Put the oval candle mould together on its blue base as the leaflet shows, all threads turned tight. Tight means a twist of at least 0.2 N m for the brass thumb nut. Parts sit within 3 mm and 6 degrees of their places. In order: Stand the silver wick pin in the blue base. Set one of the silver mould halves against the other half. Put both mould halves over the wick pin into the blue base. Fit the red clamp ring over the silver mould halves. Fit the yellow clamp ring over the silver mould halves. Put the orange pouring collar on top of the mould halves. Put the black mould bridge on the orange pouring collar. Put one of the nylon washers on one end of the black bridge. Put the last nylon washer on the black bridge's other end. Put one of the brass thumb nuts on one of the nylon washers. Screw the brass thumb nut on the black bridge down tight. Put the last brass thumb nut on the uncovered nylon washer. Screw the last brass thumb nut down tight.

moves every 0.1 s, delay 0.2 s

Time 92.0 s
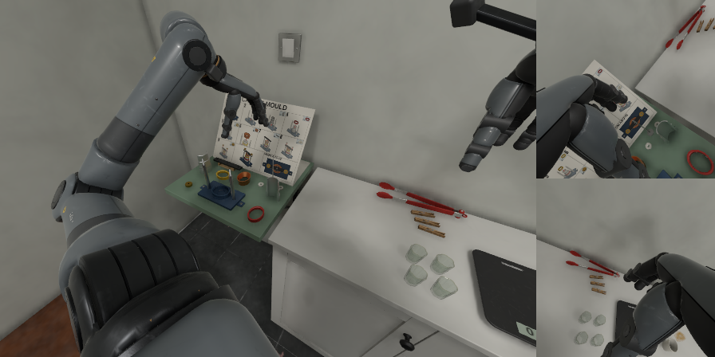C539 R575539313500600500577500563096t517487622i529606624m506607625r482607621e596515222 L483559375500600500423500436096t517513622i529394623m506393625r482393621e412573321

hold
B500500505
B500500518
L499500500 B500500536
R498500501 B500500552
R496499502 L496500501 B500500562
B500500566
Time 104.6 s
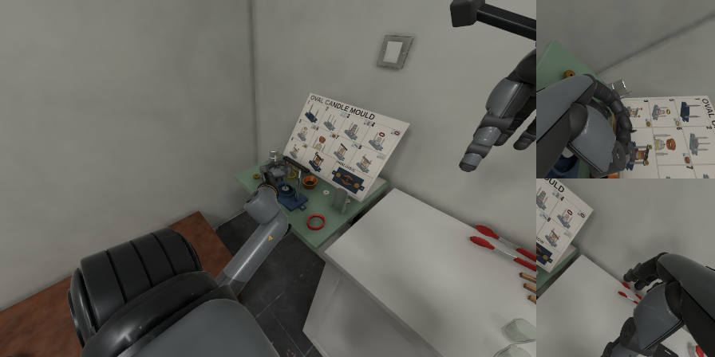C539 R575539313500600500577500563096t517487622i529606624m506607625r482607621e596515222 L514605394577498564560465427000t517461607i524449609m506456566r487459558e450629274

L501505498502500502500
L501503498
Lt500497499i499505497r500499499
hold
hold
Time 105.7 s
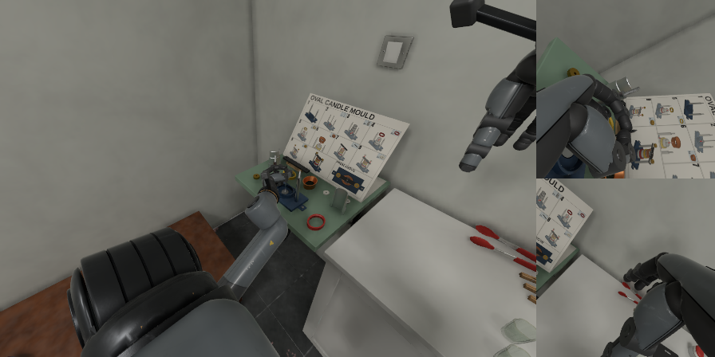C539 R575539313500600500577500563096t517487622i529606624m506607625r482607621e596515222 L514608393577498564560468427000t517462607i524448609m506456566r487459558e451629271

Lt500506500m500500506r500501506
Lm500500506r500501506
Lt500501500m500500505r500500504
hold
L495499496m500500502r500500501
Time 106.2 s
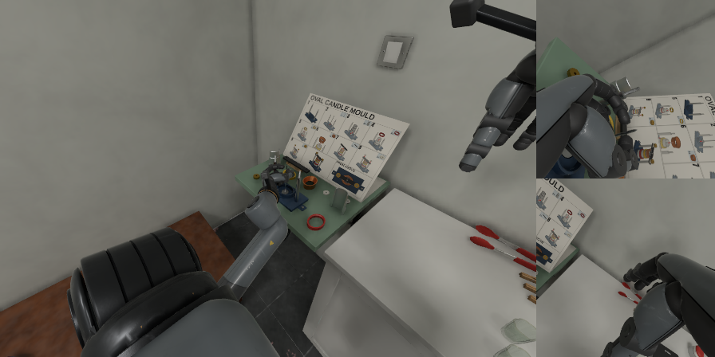C539 R575539313500600500577500563096t517487622i529606624m506607625r482607621e596515222 L514608393577498564560468427006t517469607i525438609m506456573r487460565e451629271

L486497488r500500501
L483486486
L489469490e480496506
L496462496e484497518
L499469499e491498518
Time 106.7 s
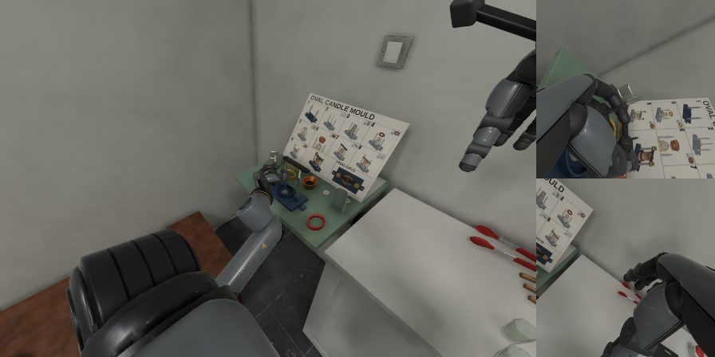C539 R575539313500600500577500563096t517487622i529606624m506607625r482607621e596515222 L509604389577498564560468427006t517469607i525438609m506456575r487460566e447628268

L500480500
L500491500
hold
hold
L500500500
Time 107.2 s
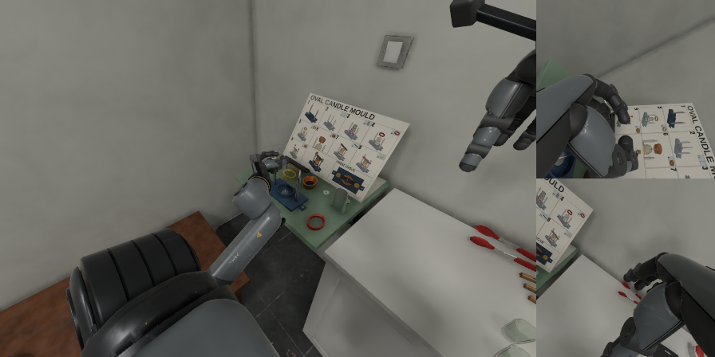C539 R575539313500600500577500563096t517487622i529606624m506607625r482607621e596515222 L508592388577498564560468427006t517469607i525438609m506456575r487460567e443627275

Lt500501502i500499502m500500501
Lt500506507i501490510m500499511
Lt499521515i502474516m500490531
Lt500533514i503463512m500462546
Lt500535507i503469504m500440537
Lm500455519
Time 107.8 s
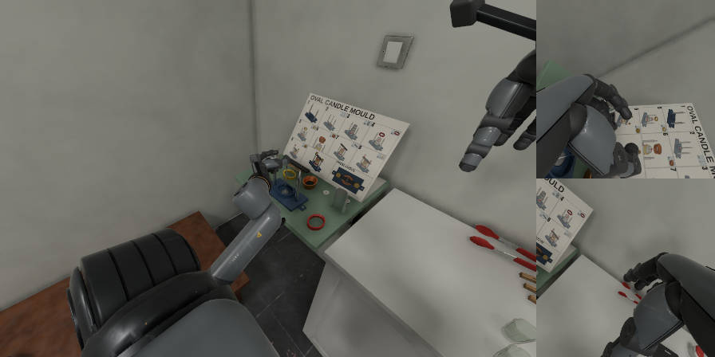C539 R575539313500600500577500563096t517487622i529606624m506607625r482607621e596515222 L508592388577498564560468427043t516488622i527412626m506446607r487460567e443627275

Li501494498m500473501
Lt500505499m500488499
hold
hold
L499491510496503508500t500495502i500504501m500508500
